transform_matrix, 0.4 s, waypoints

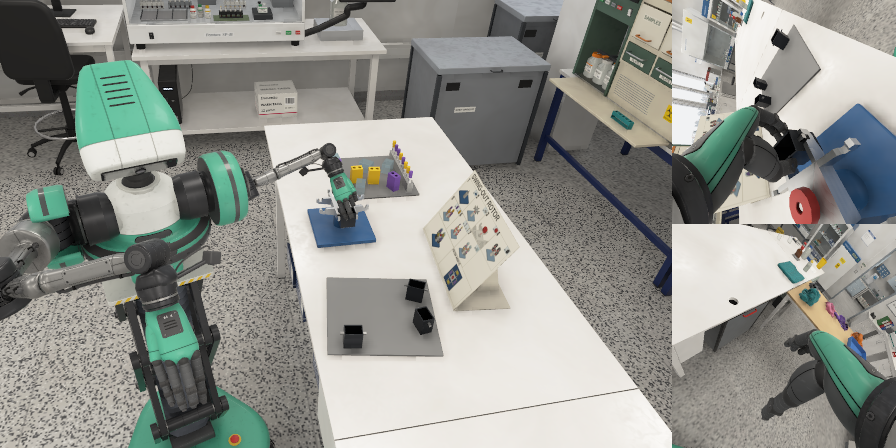R 556 -43 454, 0 0 -100, 100 0 0, 96, tips 15 -12 123, 21 106 124, 4 106 125, -13 107 122, -28 104 102. L -114 675 132, 10 35 -93, -96 28 0, 33, tips 15 -22 124, 24 -70 126, 6 -70 125, -10 -43 56, -22 -42 51. Base. Camera 1168 -127 1245, -68 40 -61, 48 88 5
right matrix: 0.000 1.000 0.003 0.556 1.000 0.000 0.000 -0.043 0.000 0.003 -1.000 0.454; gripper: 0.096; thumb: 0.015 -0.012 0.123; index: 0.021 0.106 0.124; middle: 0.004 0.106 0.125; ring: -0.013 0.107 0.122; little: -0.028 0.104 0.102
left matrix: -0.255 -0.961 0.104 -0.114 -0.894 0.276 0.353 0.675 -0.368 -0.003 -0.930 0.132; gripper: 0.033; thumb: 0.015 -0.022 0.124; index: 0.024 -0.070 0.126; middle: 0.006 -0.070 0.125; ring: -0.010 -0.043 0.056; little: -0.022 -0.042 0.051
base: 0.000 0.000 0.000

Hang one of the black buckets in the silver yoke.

right matrix: 0.000 1.000 0.003 0.556 1.000 0.000 0.000 -0.044 0.000 0.003 -1.000 0.454
left matrix: -0.255 -0.961 0.103 -0.114 -0.894 0.275 0.353 0.674 -0.368 -0.003 -0.930 0.122; gripper: 0.018; thumb: 0.015 -0.040 0.120; index: 0.023 -0.060 0.123; middle: 0.005 -0.061 0.123
